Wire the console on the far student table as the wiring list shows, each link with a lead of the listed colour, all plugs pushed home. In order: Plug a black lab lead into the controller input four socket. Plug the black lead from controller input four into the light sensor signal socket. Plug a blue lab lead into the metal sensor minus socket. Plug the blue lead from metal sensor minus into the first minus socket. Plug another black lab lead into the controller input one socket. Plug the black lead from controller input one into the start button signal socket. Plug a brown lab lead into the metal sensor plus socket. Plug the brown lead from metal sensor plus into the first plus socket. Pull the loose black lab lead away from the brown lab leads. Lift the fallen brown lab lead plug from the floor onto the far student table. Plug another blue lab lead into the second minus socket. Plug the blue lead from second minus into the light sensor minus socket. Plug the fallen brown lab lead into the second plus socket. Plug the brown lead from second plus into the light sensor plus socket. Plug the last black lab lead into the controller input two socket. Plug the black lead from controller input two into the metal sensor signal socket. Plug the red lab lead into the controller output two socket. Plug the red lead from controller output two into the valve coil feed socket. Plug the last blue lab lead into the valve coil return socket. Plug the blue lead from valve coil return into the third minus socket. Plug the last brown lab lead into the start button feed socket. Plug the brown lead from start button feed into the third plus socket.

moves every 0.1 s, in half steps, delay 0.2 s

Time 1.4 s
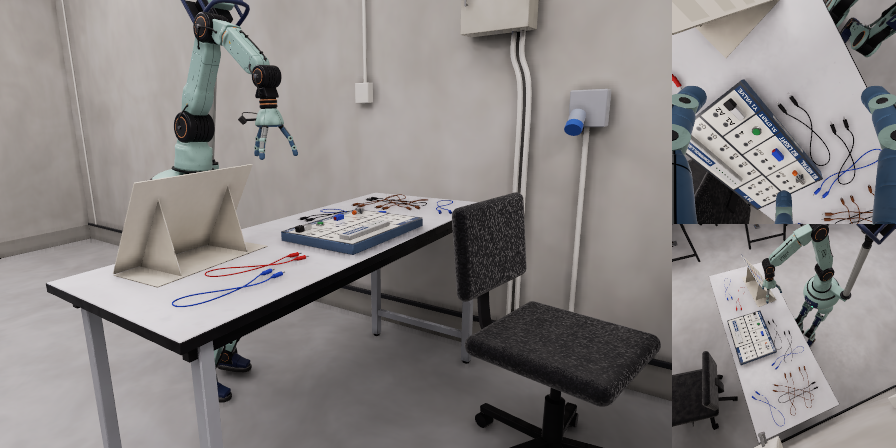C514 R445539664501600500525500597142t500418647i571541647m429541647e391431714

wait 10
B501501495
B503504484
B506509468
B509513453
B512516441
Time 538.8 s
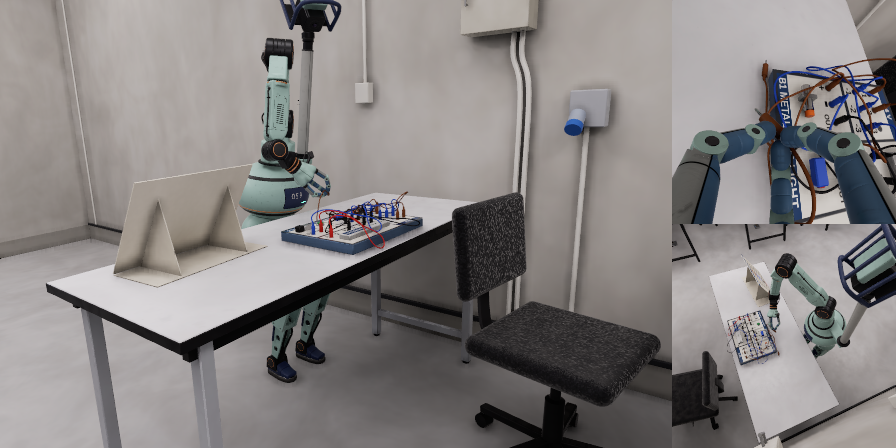C514 R489577691569564534546498411005t500483647i507501642m493501642e452456699

R510480438453470478500
R512484439451470481500
R511490440452470484500
R514494439450472487500
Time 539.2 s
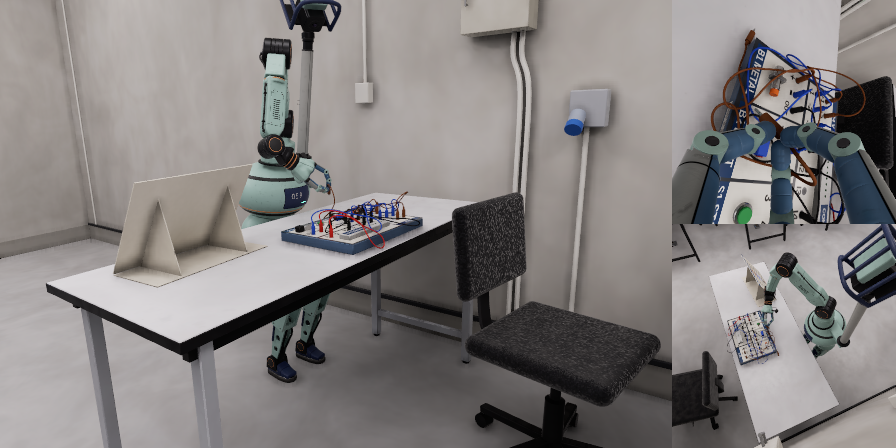C514 R491572677573562528561459432005t500483647i507501642m493501642e450456699

R515500438447472488500
R516506439447472488500
R518518435448474486500
R517526432449476485500
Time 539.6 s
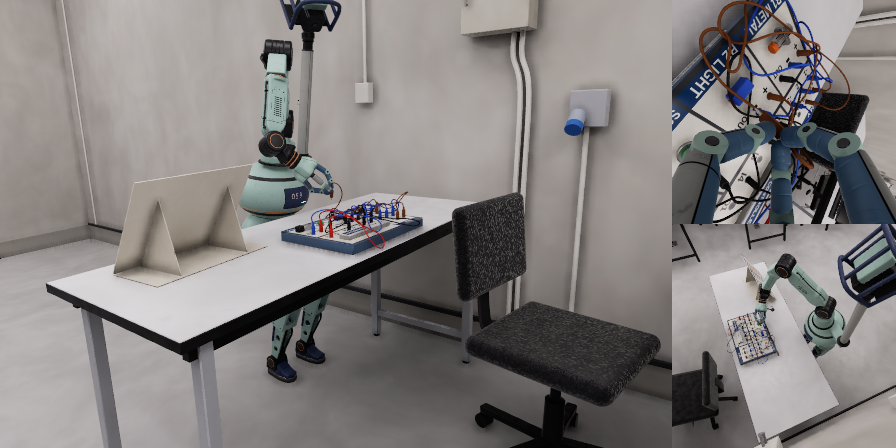C514 R494571664574564520567433467005t500483647i507501642m493501642e451457698

R515540442457482487500
R509550457467488489500
R504552480482496495500
R501548494494500499500
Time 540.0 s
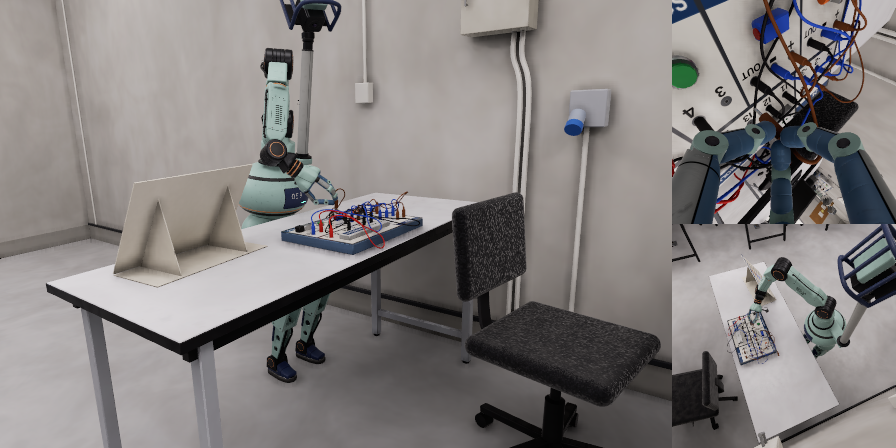C514 R497578650577562511562422503005t500483647i507501642m493501642e452465692

R500528500
hold
hold
hold
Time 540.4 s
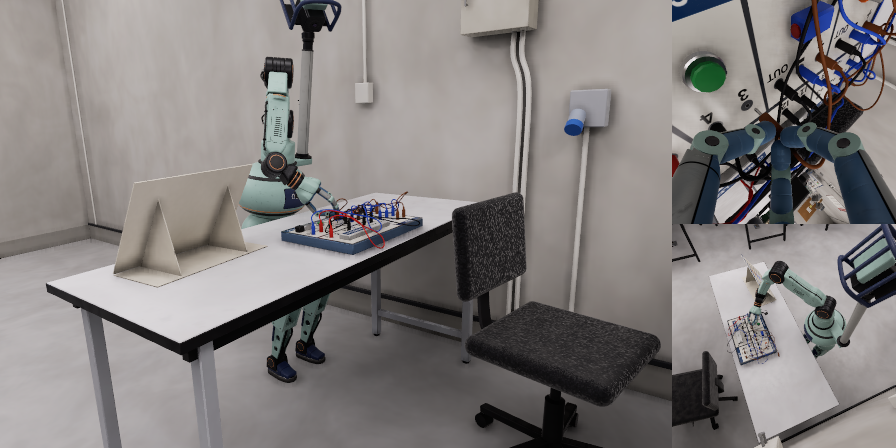C514 R498586648578562509561421508005t500483647i507501642m493501642e452473687

R496506498498500495500
R494512495498500490500
R496512495
R499508497
R502506501
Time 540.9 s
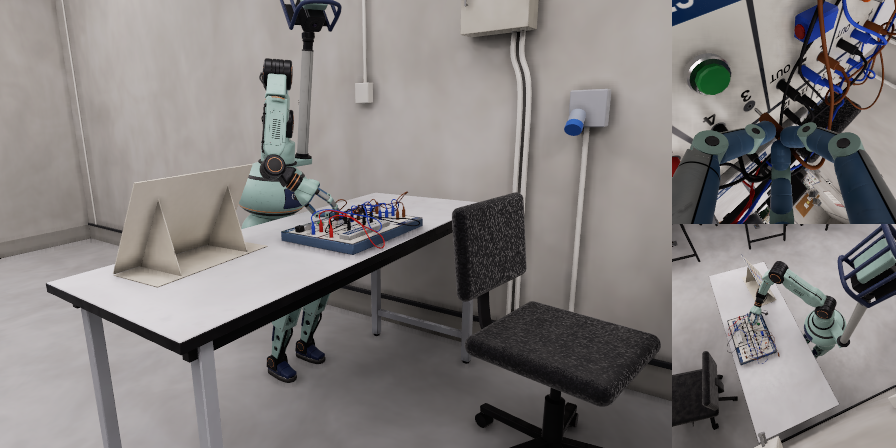C514 R497587648580559508559419509005t500483647i507501642m493501642e450475686

R502506501
R500506500
R500506500
hold
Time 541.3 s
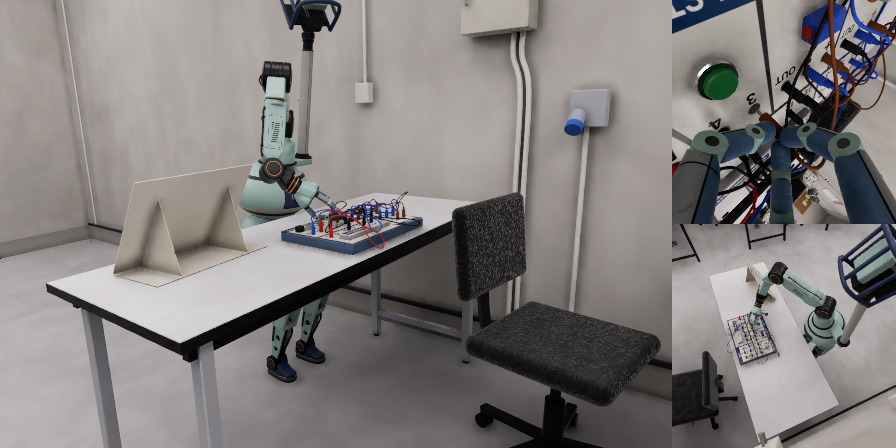C514 R497588648581559508558419509005t500483647i507501642m493501642e450476685

hold
hold
R498506499
R498508499
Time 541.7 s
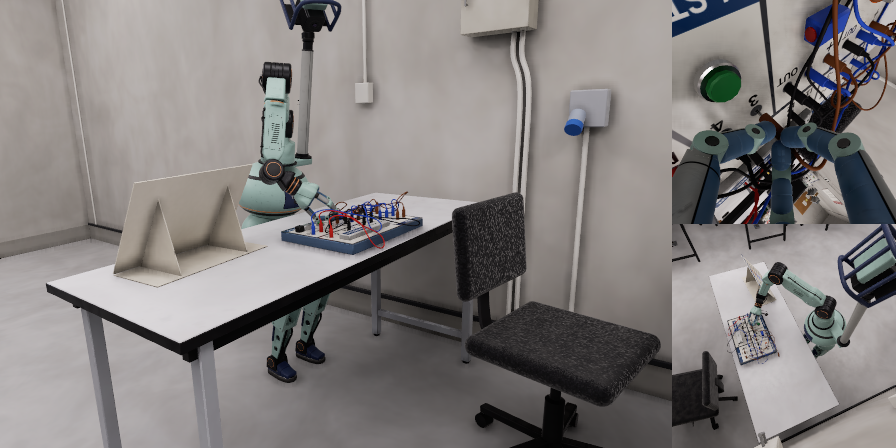C514 R497589648581559508558419509005t500483647i507502642m493501643e450477685

R498508499498500508500
R500508500498500517500
R502506501499500520500
R500506500497502519500
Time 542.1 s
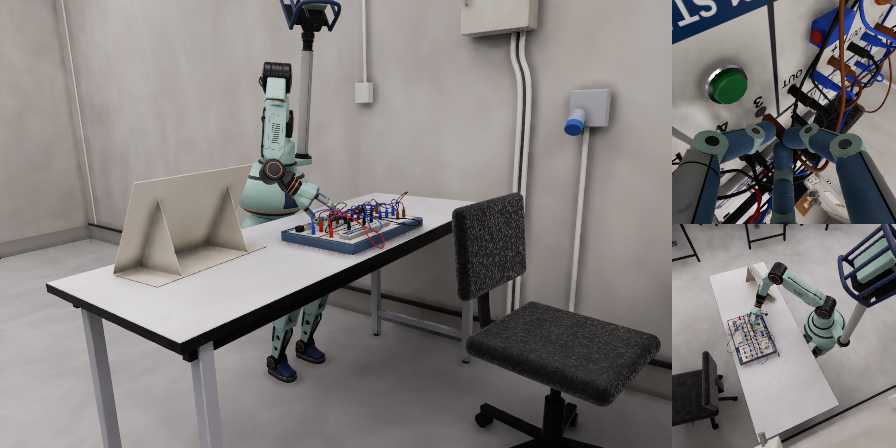C514 R496590647579561508561421510006t500483647i507504643m493504643e451477685

R498506499496502520500
R500506500499500520500
R502510501
R500514500500500504500
